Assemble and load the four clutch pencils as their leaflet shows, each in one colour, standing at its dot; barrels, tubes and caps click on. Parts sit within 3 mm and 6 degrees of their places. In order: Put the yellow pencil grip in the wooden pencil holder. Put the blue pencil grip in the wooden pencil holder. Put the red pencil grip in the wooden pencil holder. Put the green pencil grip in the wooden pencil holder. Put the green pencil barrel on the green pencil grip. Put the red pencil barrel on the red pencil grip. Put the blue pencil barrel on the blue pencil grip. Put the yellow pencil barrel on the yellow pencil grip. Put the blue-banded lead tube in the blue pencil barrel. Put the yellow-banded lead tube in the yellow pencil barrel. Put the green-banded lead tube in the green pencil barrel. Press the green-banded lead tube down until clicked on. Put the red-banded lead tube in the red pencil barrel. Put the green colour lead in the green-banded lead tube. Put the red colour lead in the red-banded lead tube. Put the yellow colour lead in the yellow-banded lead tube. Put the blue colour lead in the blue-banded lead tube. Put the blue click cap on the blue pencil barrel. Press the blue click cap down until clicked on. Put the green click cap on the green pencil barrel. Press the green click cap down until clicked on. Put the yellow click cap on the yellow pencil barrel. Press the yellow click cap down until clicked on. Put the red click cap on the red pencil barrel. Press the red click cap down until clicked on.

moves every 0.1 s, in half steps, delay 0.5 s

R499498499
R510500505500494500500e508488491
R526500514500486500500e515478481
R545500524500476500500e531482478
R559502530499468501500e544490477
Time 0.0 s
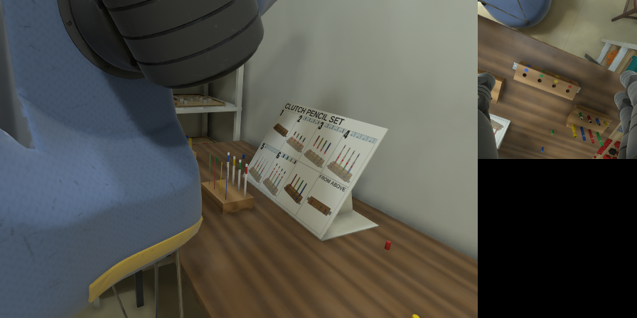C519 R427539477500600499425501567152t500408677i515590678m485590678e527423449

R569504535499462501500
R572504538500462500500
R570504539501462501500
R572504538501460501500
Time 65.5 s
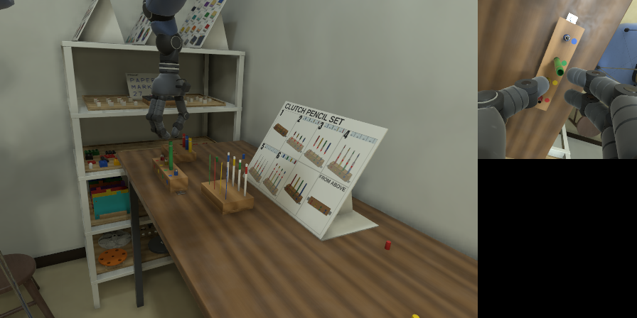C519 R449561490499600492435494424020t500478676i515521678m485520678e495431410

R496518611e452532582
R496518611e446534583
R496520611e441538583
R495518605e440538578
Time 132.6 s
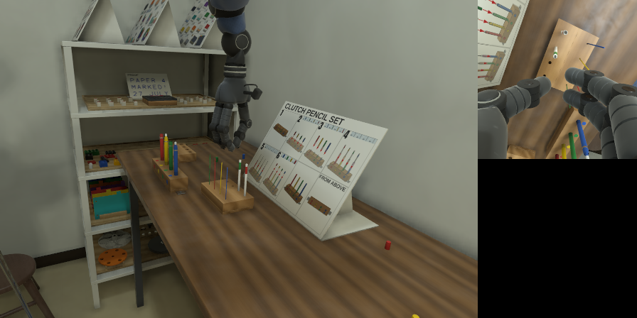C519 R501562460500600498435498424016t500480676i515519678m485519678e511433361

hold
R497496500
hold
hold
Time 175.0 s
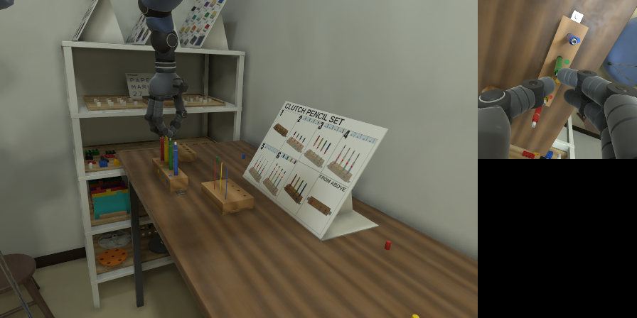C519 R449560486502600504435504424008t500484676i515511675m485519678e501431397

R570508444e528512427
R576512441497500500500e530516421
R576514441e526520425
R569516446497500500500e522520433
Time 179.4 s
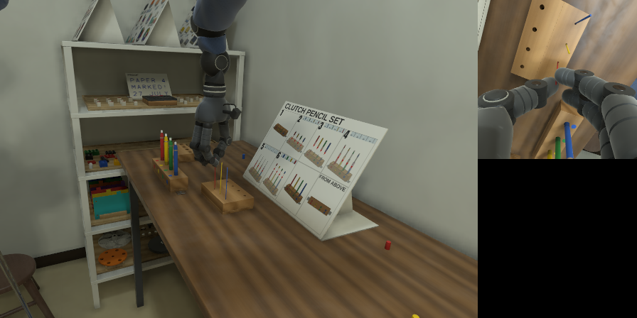C519 R486574459500600500435500424000t500490675i515506675m485517678e514442364

R498458496
R496454499
R488448508e488472498
R479448519e485470511
R465450536e484472531
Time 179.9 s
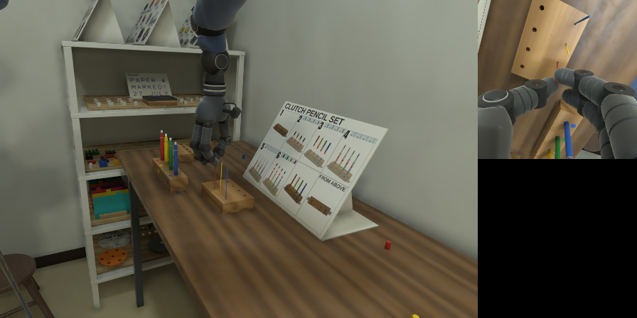C519 R486571458500600500435500424000t500490675i515505675m485517678e514441363

R450454550e482476550
R437452562e477472564
R431450570e474472572
R427446575e468470575
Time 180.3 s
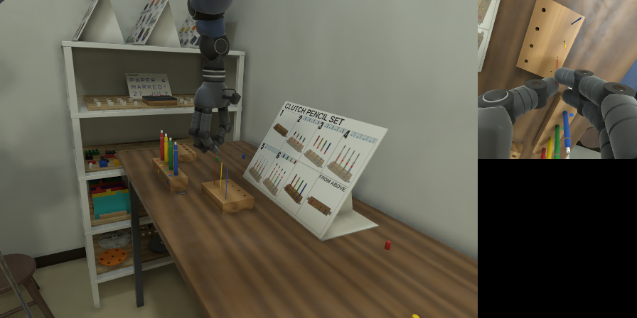C519 R484562460500600501435500424000t500490675i515505675m485517678e511435362

R426446573e465472573
R425446571e464472571
R426444573e461474572
R427448575e458476572
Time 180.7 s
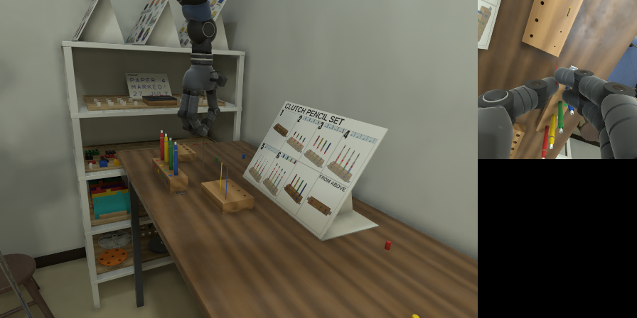C519 R472552472500600500435500424000t500490675i515505675m485517678e506428375

R426450573e455478572
R429454569e458480566
R436460564e460484560
R446470552e466490550
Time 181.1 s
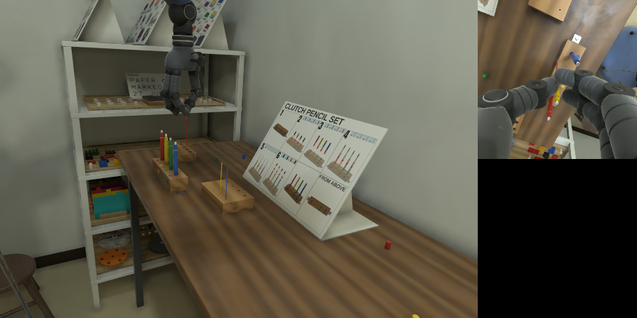C519 R457541487501600500435500424000t500490675i515505675m485517678e497421391

R458478541e472496539
R467490530e481502531
R474500525e488506527
R483506514
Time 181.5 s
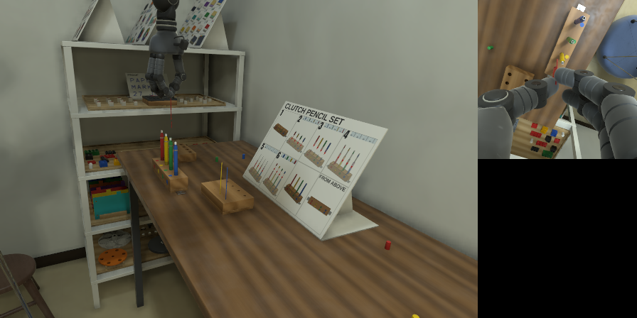C519 R442531503500600500435500424000t500490675i515505675m485517678e487415406

R493506505
hold
hold
R496500499
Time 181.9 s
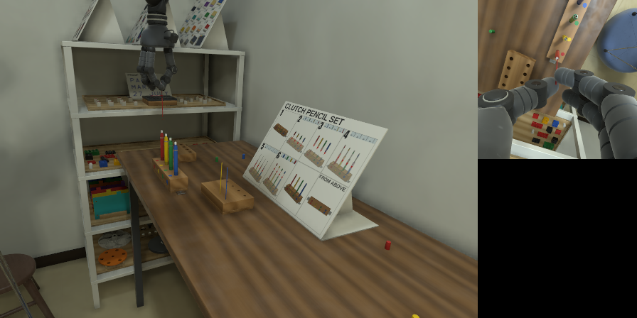C519 R436529509500600500435500424000t500490675i515505675m485517678e482414413

hold
hold
hold
R501512498500500503500
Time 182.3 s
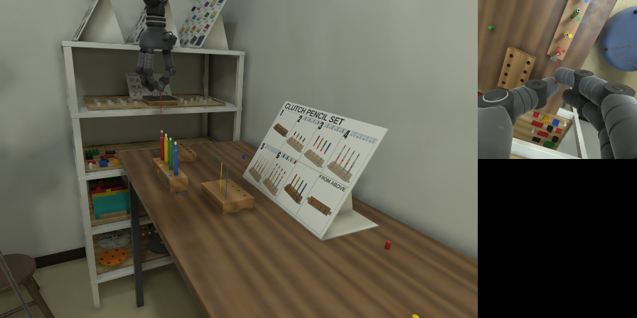C519 R436530509500600500435500424000t500490675i515505675m485517678e482415414

R503526497
R504530495502500504500
R501522498
R498516499
R497510500
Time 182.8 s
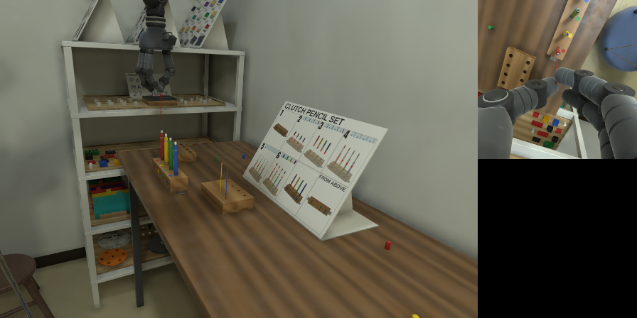C519 R436531509500600500435500424000t500490675i515505675m485517678e483416414

R496508502
R497506500
R497504500
hold
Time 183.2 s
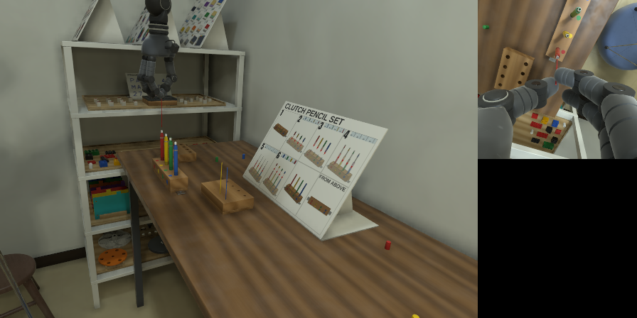C519 R437537508497600501435499424000t500490675i515505675m485517678e486420413

hold
hold
R497506500
R497516500
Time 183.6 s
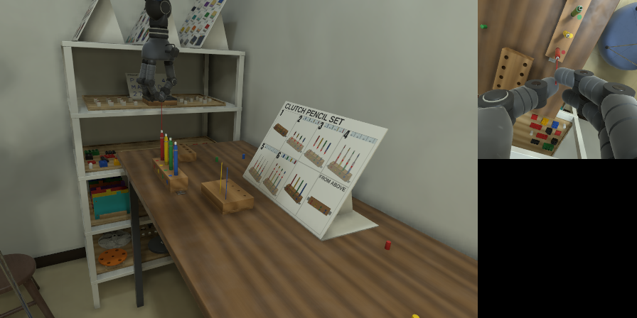C519 R437539508497600501435499424000t500490675i515505675m485517678e487421414

R496530499
R496540499
R498554499e511532515
R498562499e511536517
R496562499e513540516
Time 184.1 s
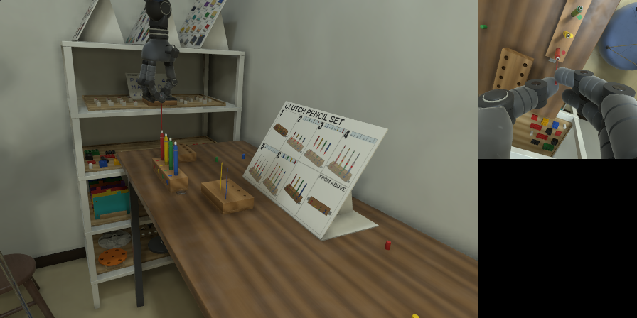C519 R437540508498600501435499424000t500490675i515505675m485517678e487422414

R496554499e514542514
R496544499e511532512
R497530500e506520508
R497514500500500500500
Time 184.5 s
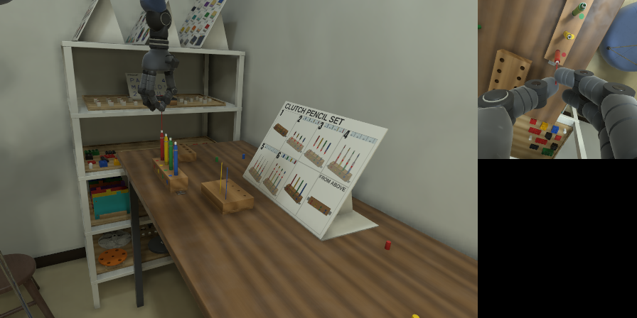C519 R437552508497600501435499424000t500490675i515505675m485517678e489428417

hold
hold
R497498500t500500501i500501500
Rt500500501i500501500
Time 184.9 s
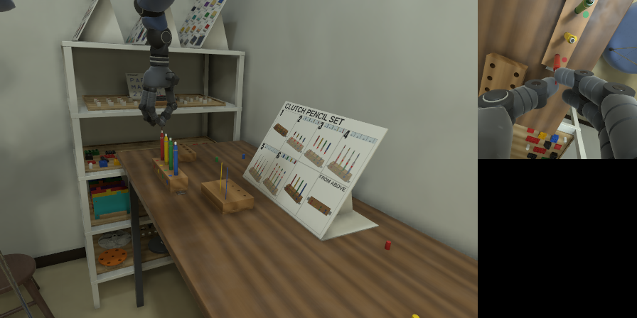C519 R437561508497600501435499424000t500490675i515505675m485517678e490434420

Rt500499500m500501500
Rt500498499i500501500m500503500
Rt500497499i500502500
R497492500m500501500
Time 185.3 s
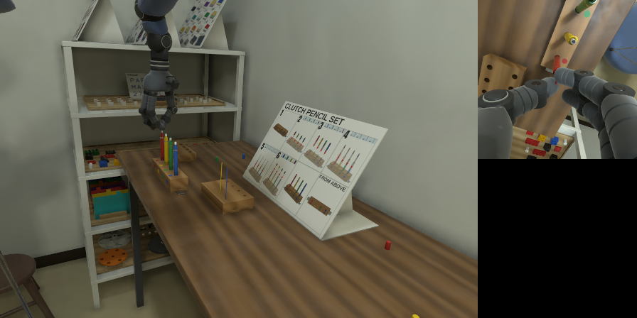C519 R437562508497600501435499424000t500490675i515505675m485517678e490435420

R497476500t500496501i500504501m500498500
R500462497t500496501i500506502
R507460488t500496501i500506502
R519468474i500505502
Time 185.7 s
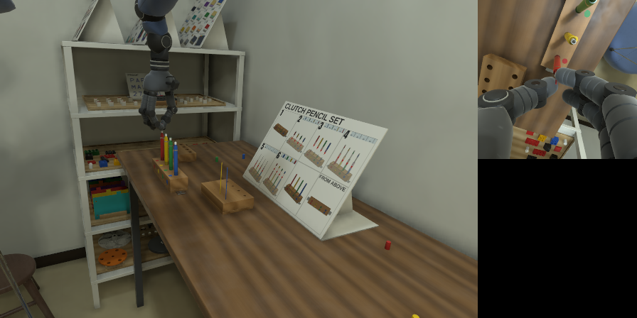C519 R437562508497600501435499424002t500488675i515507675m485519678e490435420

R536482457i500504501
R549496445t500499500e532496440
R562504432e538498427
R570506423498500499500e541502417
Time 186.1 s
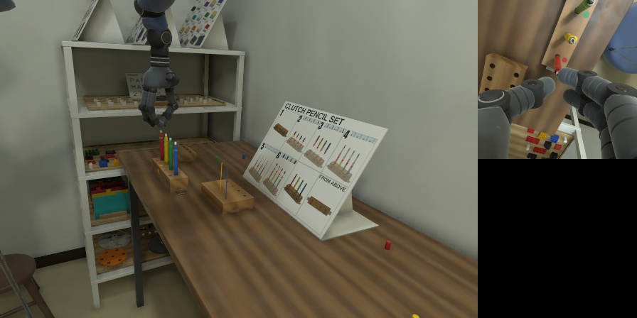C519 R437557508497600501435499424008t500484676i515512676m485518678e491431417

R573506415e541506407
R572504414e537508406
R573506415e536508405
R574508418500500497500
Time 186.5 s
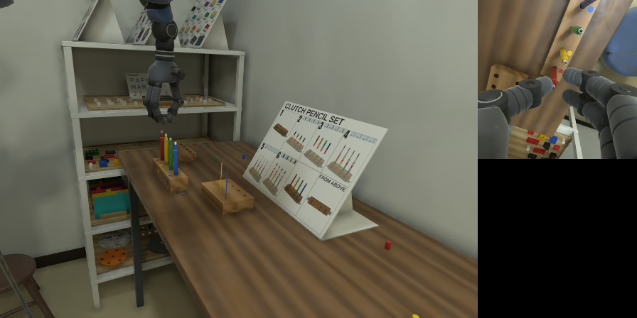C519 R446555498497600501435499424012t500482676i515516678m485517678e497429405

R574512418
R572512417
R568514422497500497500e518514416
R559512432e512510429
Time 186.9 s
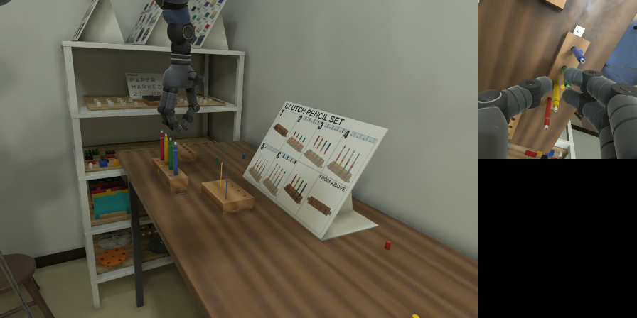C519 R462556481497600501435499424013t500482676i515517678m485517678e505430384

R546510445e509512442
R536510457e509514452
R527514468
R519516477
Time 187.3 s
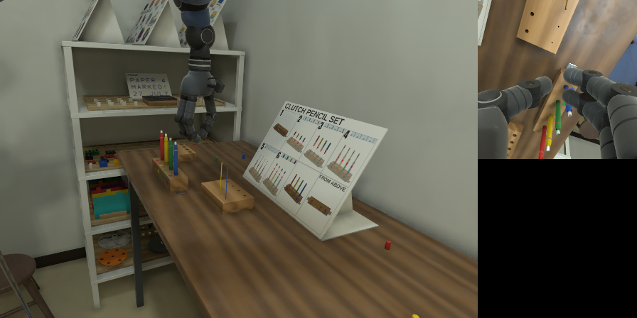C519 R478559463498600501435500424013t500482676i515517678m485517678e511433364

R509514486
R501508496
R497502500
hold
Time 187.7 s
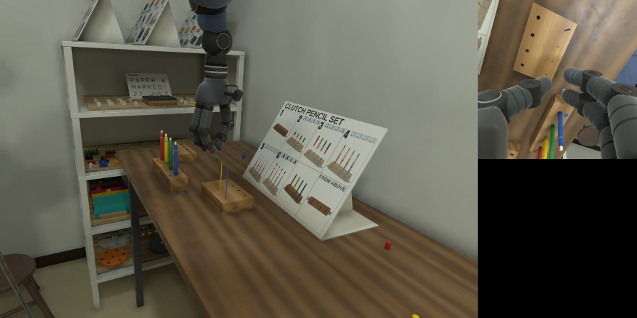C519 R488562453499600500435499424013t500482676i515517678m485517678e512436353

R497498500
hold
hold
R500508503500502497500
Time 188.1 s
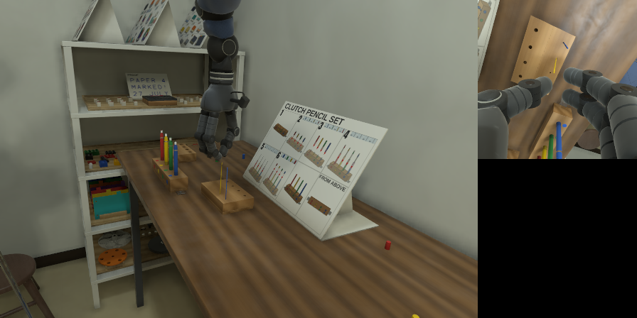C519 R490565450499600500435499424013t500482676i515517678m485517678e513437352

R502520504
R500526506
R500526503
R497522500
R496518499
R497510500
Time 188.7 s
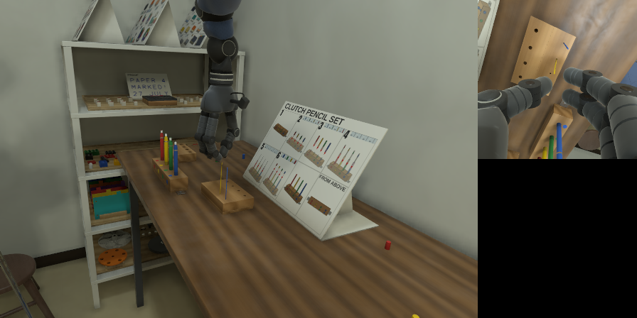C519 R490567450500600500435500424013t500482676i515517678m485517678e513439353

R497504500
R497500500
hold
hold
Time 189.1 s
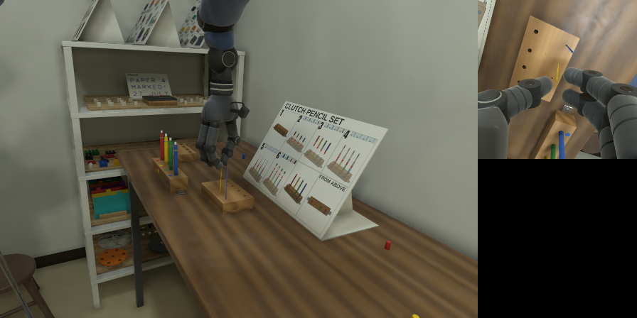C519 R491572451500600500434500424013t500482676i515517678m485517678e515442355

Rt500508500i500489498
hold
Ri500491498
Rt500503499
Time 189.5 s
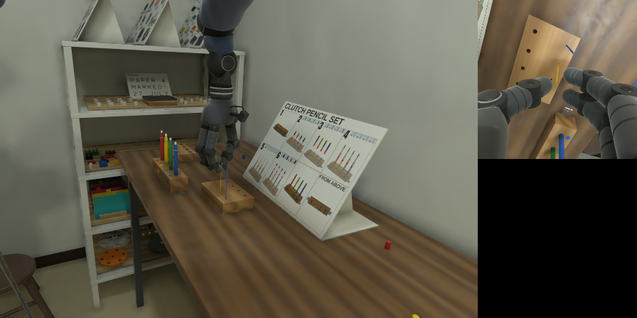C519 R491574451500600500434500424013t500482676i515517678m485517678e515442355

hold
Ri500498499
Rt500502499i500497498
hold
Ri500497498
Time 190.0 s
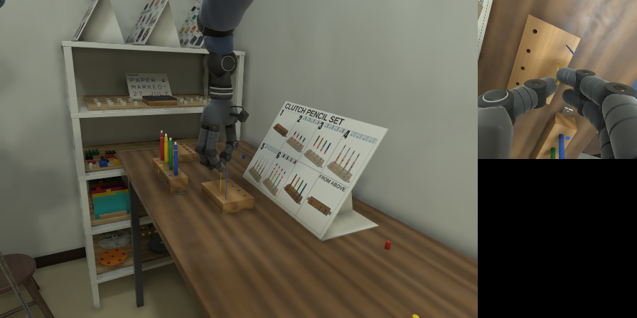C519 R491574451500600500434500424000t500489676i515507676m485517678e515442355

hold
hold
R496486499e498492496
R494472498e495484491
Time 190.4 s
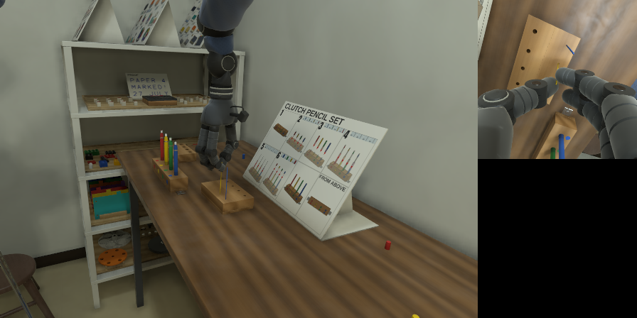C519 R491574451500600500434500424000t500490675i515506675m485517678e515442355

R493460499e493482489
R494454501e492480488
R489450507
R483448514
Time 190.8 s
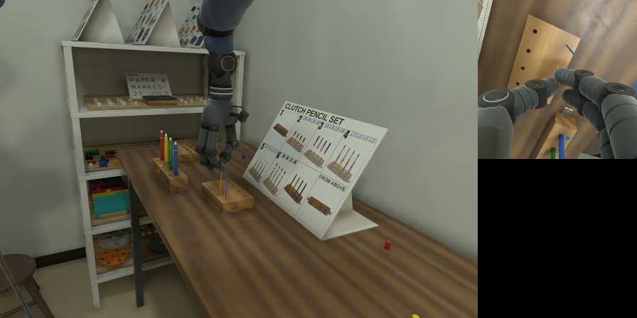C519 R491574451500600500434500424000t500490675i515506674m485517678e515442355

R467452530
R454454545
R440452559e481468560
R432448566e475464570
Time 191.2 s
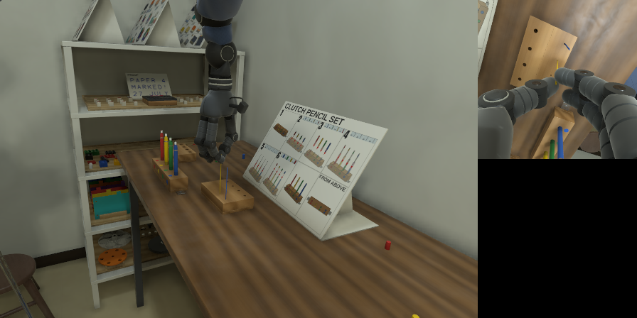C519 R490566451500600500434500424000t500490675i515506674m485517678e513436353

R428444570e473464569
R427444569e472468568
R428444570e470470567
R428444570502498501500e468470567
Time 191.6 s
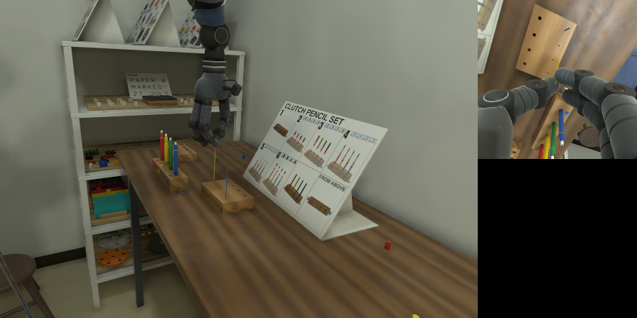C519 R483556458500600500434500424000t500490675i515506674m485517678e509430362

R428448570e465472567
R427450569e462476570
R429456566e463480566
R437460560e467484558
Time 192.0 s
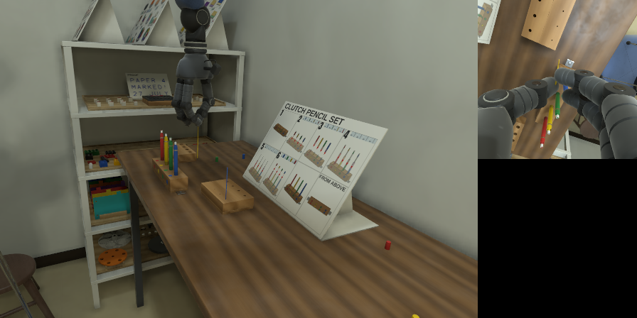C519 R468545472501600500434500425000t500490675i515506674m485517678e502422377

R449470549e473490548
R459480539e478494539
R469492531
R475500524
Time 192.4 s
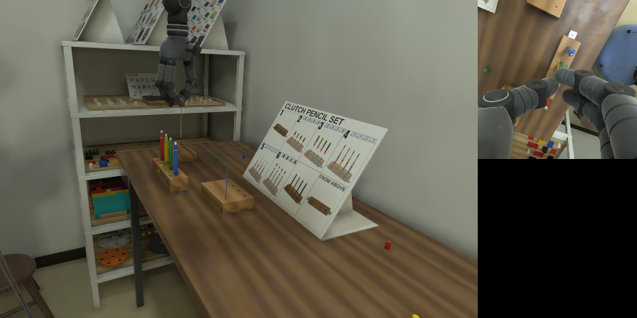C519 R454535486500600500435500424000t500490675i515506674m485517678e494415392

R484506513
R492504504
R497502500
hold
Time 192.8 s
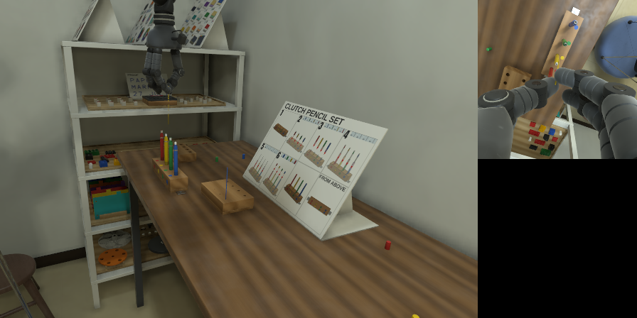C519 R444529496500600500435500424000t500490675i515506674m485517678e488413401

hold
hold
R497514497503500500500
R500528494
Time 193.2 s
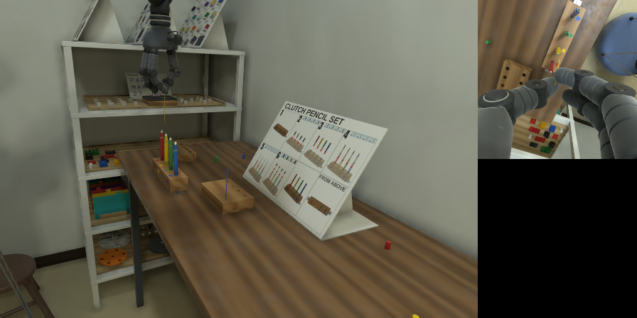C519 R442531498500600500435500424000t500490675i515506674m485517678e488414403

R502530494503500500500
R501524498503500500500
R498518499
R496512499
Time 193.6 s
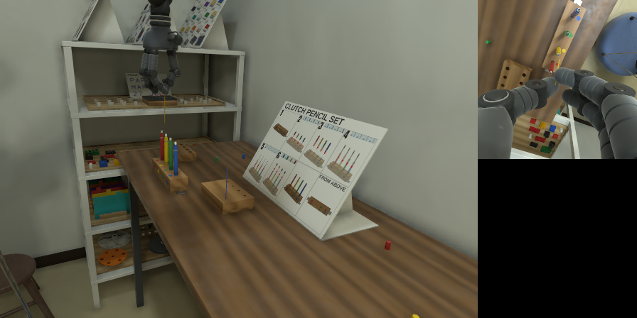C519 R442532498500600501435501424000t500490675i515505674m485517678e488415403

R497508500
R497506500
hold
hold
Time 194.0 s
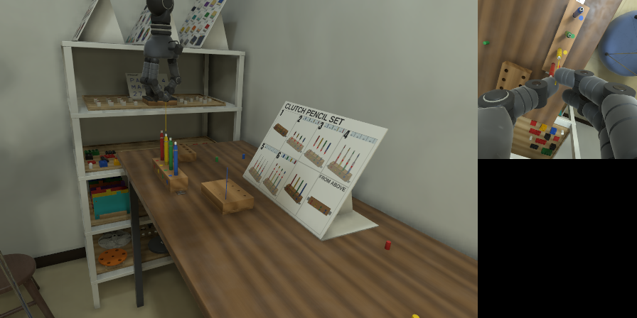C519 R443538498500600503435502424000t500490675i515505674m485517678e491418403

hold
R496506499
R496516499
R497530500e506516508
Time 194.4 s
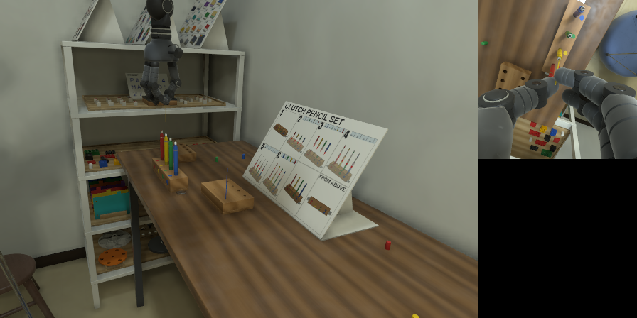C519 R443539498500600503435502424000t500490675i515505674m485517678e491419403

R497540500
R497552500
R497560500
R497562500
R496556499e511534517
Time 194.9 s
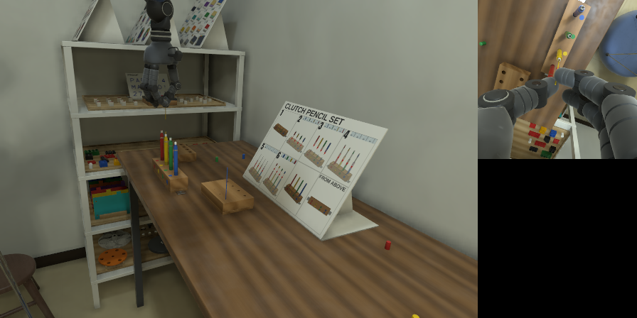C519 R443543497500600503435502424000t500490675i515505674m485517678e492421404

R496544499
R496528499
R497514500
R498504499
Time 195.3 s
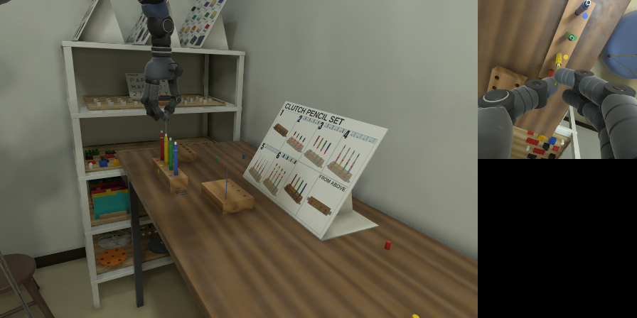C519 R443555498500600502435502424000t500490675i515505674m485517678e494428408

hold
hold
Rt500500501i500500501
Rt500500501
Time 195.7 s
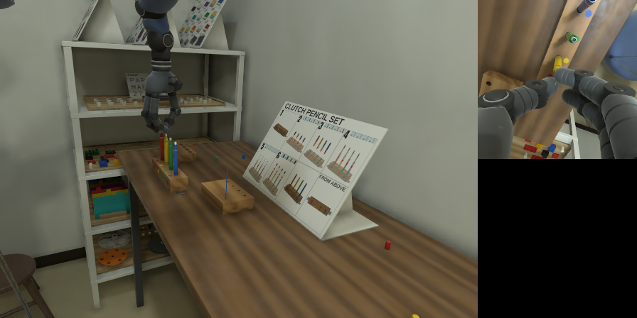C519 R442562497500600502435502424000t500490675i515505674m485517678e495432411

Rt500499500i500501500m500501500
Rt500498499i500502499m500503500
R497496500t500497499i500503499
R497492500m500501500
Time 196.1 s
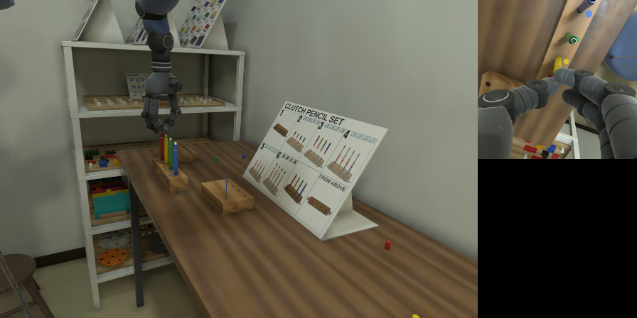C519 R442562497500600503435502424000t500490676i515506675m485517678e496432410

R497476500t500495500i500504501m500498500
R498462499t500496501i500505503m500497500
R506460490t500496501i500506503
R518470479i500505502
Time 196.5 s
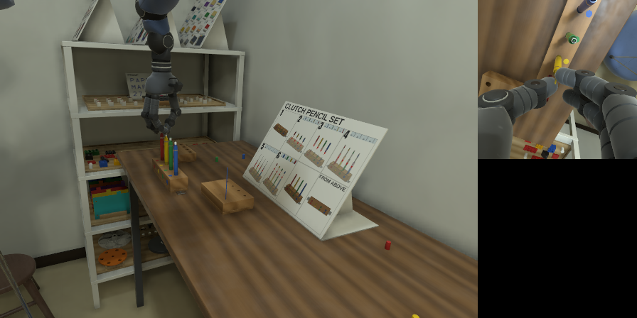C519 R442562497500600503435502424003t500488675i515508674m485519678e496432410

R534484463e517490452
R546496448i500502501
R558504434497500500500
R567506426t500499500
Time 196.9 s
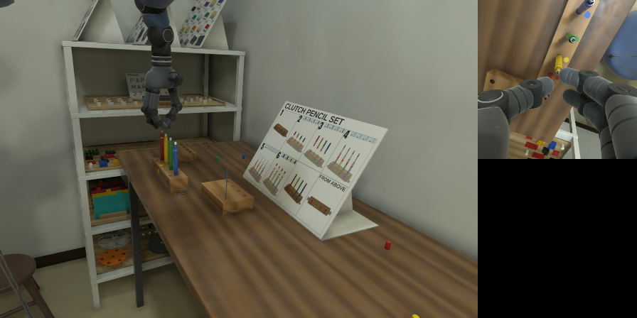C519 R443556496500600503435502424009t500483676i515513677m485517678e495429407

R572506420e533506408
R574506421498500499500
R572506420
R572510420
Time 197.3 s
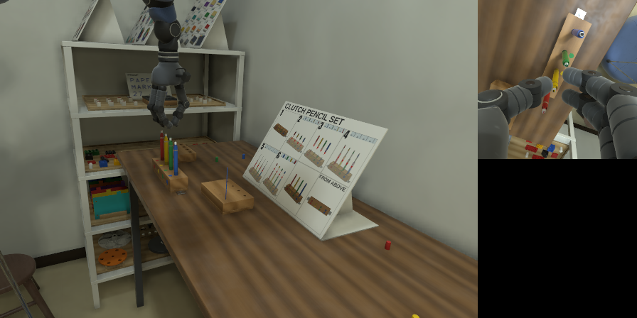C519 R455555484500600502435502424012t500482676i515516678m485517678e500428395

R574512418e520516407
R571512421496500499500
R565510429
R557510438
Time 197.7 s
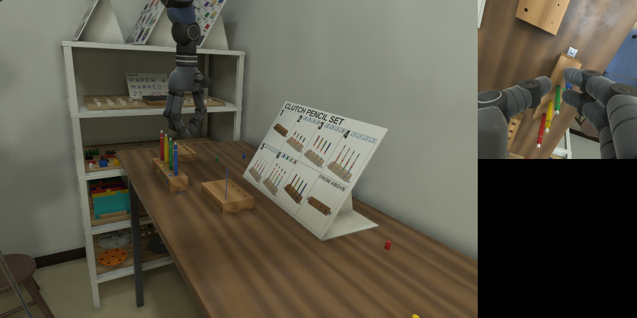C519 R469557470500600502435502424013t500482676i515517678m485517678e507430375

R547510450e508514441
R536508460
R526510469
R519516477
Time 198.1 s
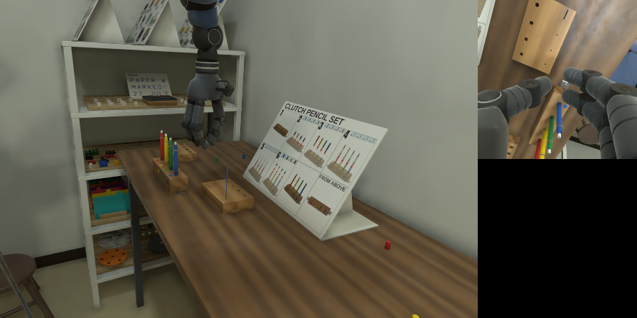C519 R484560453500600501435500424013t500482676i515517678m485517678e511433355

R510514488
R501508496
hold
R497498500
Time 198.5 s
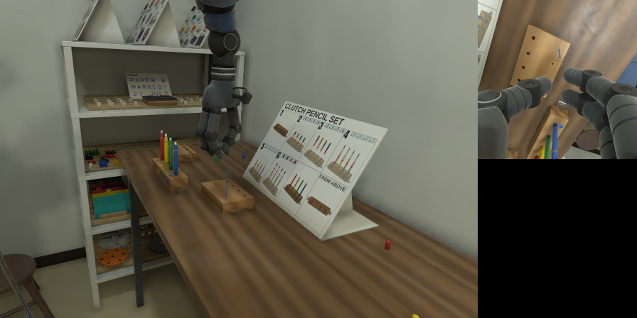C519 R493562444500600501435500424013t500482676i515517678m485517678e512436345

hold
hold
hold
R498508499
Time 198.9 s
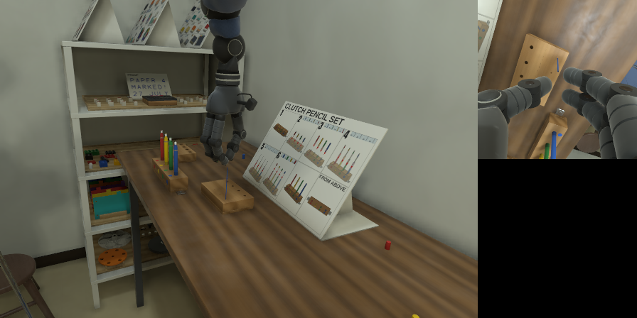C519 R494565443500600500435500424013t500482676i515517678m485517678e513438344

R500520497500502500500
R500528497
R498528499
R496524499e505512507
R497518500e503508505
R497510500e503508503
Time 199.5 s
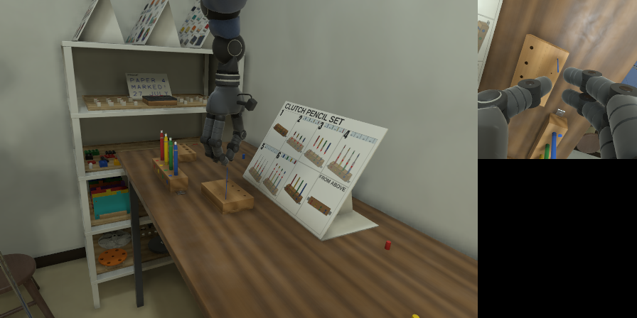C519 R495566442500600500435500424013t500482676i515517678m485517678e514439344

Re503510500
R497500500
hold
hold
